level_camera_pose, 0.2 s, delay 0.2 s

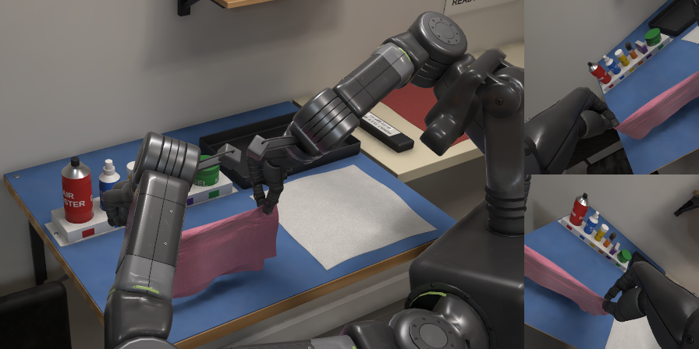R 43 741 1097, -2 100 0, -57 -1 82, 0, tips 15 35 125, 18 49 125, 6 45 63, -10 43 56, -22 42 51. L -128 741 986, 0 100 2, 51 1 -86, 0, tips 6 -52 122, 18 -47 123, 6 -48 65, -10 -43 56, -22 -42 51. Base. Camera 880, 3 53 85, 100 -5 0
R511685524498600500443499582000t500500500i500500500m500500500r500500500l500500500 L468685496500600502551501414000t500500500i500500500m500500500r500500500l500500500 B500500500

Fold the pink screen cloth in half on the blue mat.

R508690528498600500443499582000t502520493i503483492r499500500 L465690500501600501552501415000t511487496i501510495m501502500
